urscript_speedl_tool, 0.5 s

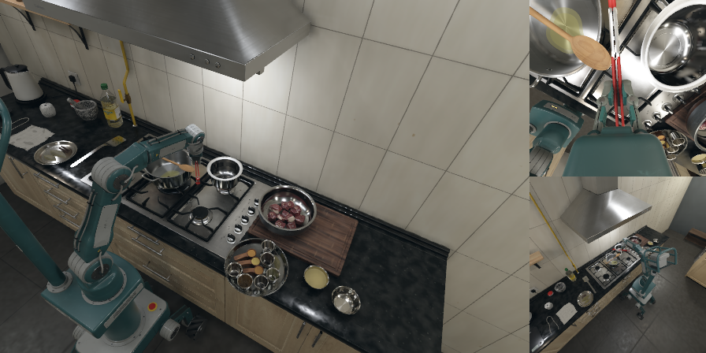R -239 934 1041, -6 97 25, 98 1 21, 11. Base. Camera 2038, 6 69 72, 100 -9 0

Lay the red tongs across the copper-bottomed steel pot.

speedl(in_tool([0.000, 0.000, 0.000, 0.00, 0.00, 0.00]), a=5)
rq_move(235)
set_base([0.004, -0.140, 0.003])
